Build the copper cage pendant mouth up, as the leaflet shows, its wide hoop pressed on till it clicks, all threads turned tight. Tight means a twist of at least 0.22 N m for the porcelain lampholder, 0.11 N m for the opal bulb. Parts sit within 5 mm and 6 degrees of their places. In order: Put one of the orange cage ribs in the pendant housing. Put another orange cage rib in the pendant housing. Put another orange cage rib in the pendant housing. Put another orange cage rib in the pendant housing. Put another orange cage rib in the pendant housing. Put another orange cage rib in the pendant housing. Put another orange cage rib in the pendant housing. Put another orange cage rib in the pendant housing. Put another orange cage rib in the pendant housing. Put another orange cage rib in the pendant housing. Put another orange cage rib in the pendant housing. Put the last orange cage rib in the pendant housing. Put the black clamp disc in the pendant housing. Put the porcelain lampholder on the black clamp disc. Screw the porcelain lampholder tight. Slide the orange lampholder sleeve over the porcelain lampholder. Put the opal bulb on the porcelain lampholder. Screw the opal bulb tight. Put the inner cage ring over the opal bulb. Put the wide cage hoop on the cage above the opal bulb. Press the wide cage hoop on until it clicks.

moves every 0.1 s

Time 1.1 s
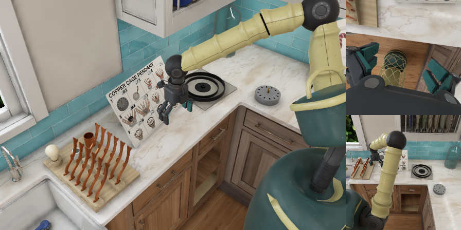C542 R508717485500600500576500566112e615603480

hold
B500500503
B500500511
B500500523
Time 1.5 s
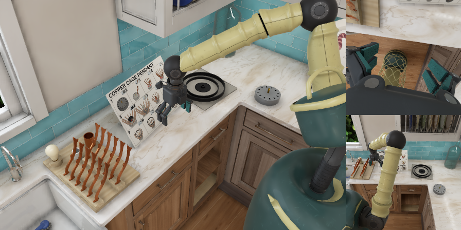C542 R506716483500600500574500567112e614603480

R498500499 B500500534
B500500544
R499500498 B500500554
B500500562
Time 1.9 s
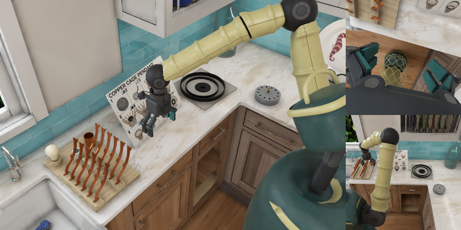C542 R490717466500600500564500577112e599603479

R499500499 B500500568
R499500499 B500500573
B500500577
B500500579
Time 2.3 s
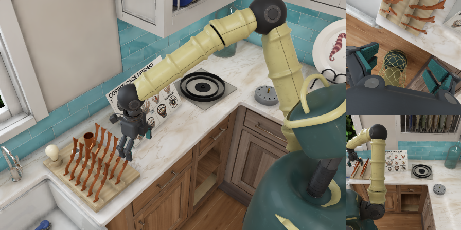C542 R470717436500600500545500589112e575603474

B500500579
B500500577
B500500573
B500500568
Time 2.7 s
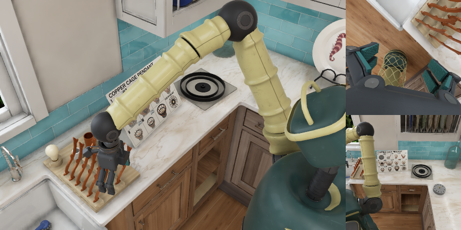C542 R458717402500600500524500597112e551603462

B500500562
B500500553
B500500544
B500500534
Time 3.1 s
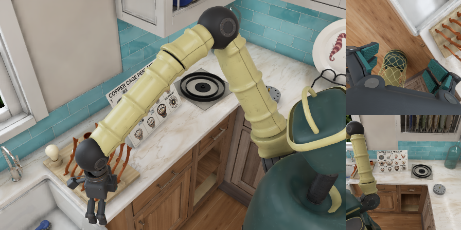C542 R454717378500600500509500600112e536603450

R501500501 B500500522
R500500502 B500500511
B504500503
B513500499
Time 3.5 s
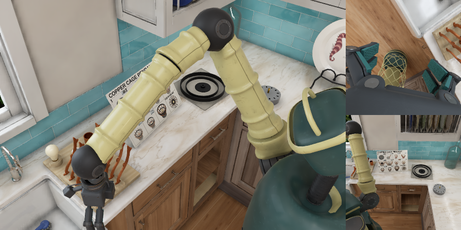C542 R454716374500600500506500600112e531603447

R499500500 B524500499
R497502500 B534500499
B544500499
B552500499
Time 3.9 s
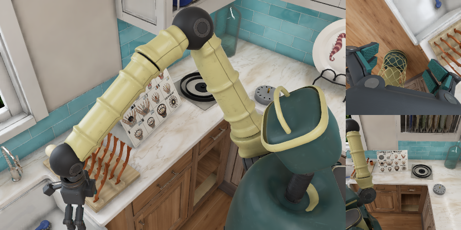C542 R437716376500600500506500600112e518603449

B558500500
B562500500
B564500500
B564500499
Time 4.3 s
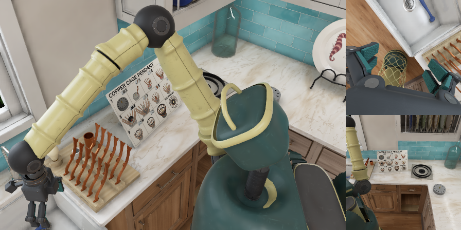C542 R410717378500600500506500600112e492603450

B561500499
B555500500
B548500500
B540500500
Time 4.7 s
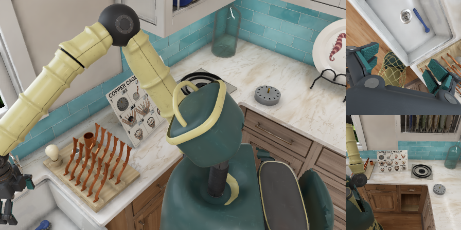C542 R389717379500600500506500600112e468603452

B529500500
B517500500
B507500499
B501500495
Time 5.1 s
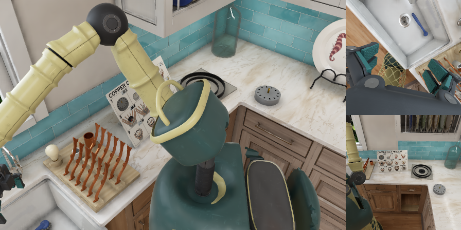C542 R381717380500600500506500600112e459603453

B499500487
B499500479
R500500502 B500500471
B500500463
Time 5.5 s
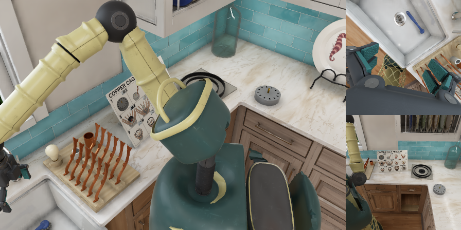C542 R382717389500600500512500599112e465603457

B499500455
B499500448
B500500442
R500500501 B500500436
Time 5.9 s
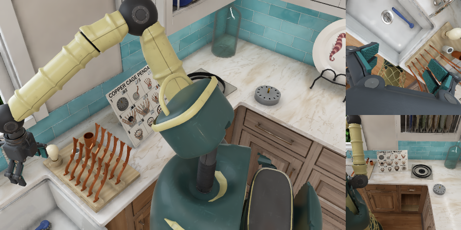C542 R388716417500600500529500596112e479603468

B500500431
B500500427
B500500423
B500500420
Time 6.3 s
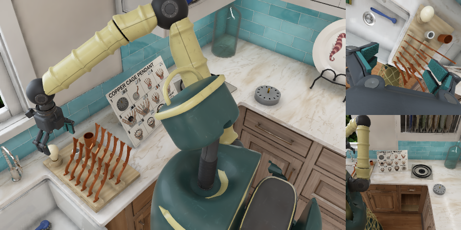C542 R402717450500600500550500587112e502603479

R500500500 B500500418
B500500417
B500500417
B500500418
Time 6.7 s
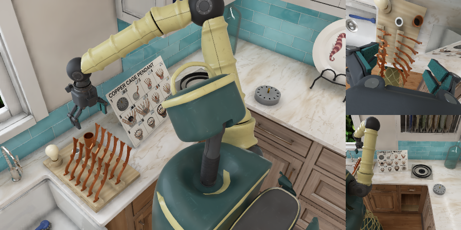C542 R426717482500600500570500572112e530603485

B500500419
B500500421
B500500423
B500500427
